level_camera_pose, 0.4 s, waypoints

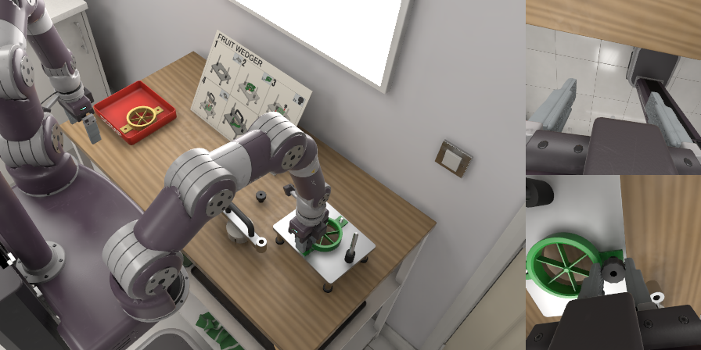R 118 1117 673, 0 100 0, -73 0 -69, 30. L -482 975 947, 0 100 1, 70 1 -71, 94. Base. Camera 2129, 0 78 63, 100 0 0
R529779418500600500427500431030 L379744487500600501570501429094 B500500500

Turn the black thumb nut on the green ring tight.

R530779418500600500401500512000 L380744487500600501570501429094
